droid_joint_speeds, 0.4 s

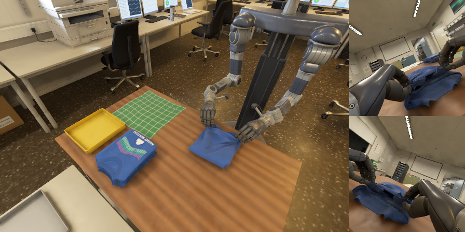R joints -59 8 64 90 65 -35 -60, 570 -72 843, 56 47 -68, 70 16 69, 0, tips 16 44 122, 21 59 125, 4 59 124, -13 55 122, -27 57 109. L joints 12 -1 -19 95 48 -17 -35, 560 77 845, 63 -38 -68, -72 6 -69, 0, tips 17 -44 122, 21 -58 125, 4 -55 125, -13 -51 122, -27 -53 109. Torso joints 543. Base. Camera 1213 177 1514, -58 -46 -68, -63 78 1

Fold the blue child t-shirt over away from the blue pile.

[-0.07, -0.11, -0.01, 0.03, 0.07, 0.08, 0.03, 1.00, 0.000, 0.000, 0.000, 0.000, 0.000, 0.000, 0.000, 0.000, 0.000, 0.000, 0.000, 0.000, 0.000, 0.000, 0.000, 0.00, -0.06, 0.01, 0.04, 0.05, 0.00, -0.07, 1.00, 0.000, 0.000, 0.000, 0.000, 0.000, 0.000, 0.000, 0.000, 0.000, 0.000, 0.000, 0.000, 0.000, 0.000, 0.000, 0.000, 0.000, 0.000, 0.000]
